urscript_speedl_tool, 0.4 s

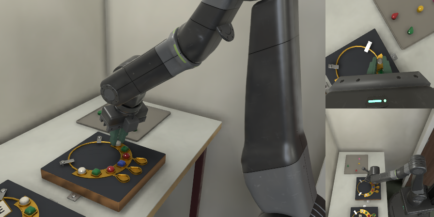R -102 435 736, -23 93 29, 79 0 61, 16. Base. Camera 1286, 2 42 91, 100 -5 0

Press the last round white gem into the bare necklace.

speedl(in_tool([0.000, 0.001, 0.000, 0.00, 0.00, 0.00]), a=5)
rq_move(184)
set_base([0.000, 0.000, 0.000])
